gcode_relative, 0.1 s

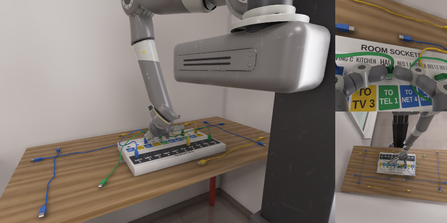R 576 -25 77, 75 -34 -56, -17 -93 34, 7, tips 0 -18 158, 30 125 157, 0 13 161, -30 124 158. Base. Camera -217 405 404, 83 -50 -23, -52 -85 -1

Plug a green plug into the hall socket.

G91 G1 X-0.6 Y-1.7 Z-0.6 A2.2 B-0.6 C0.0 S0.0
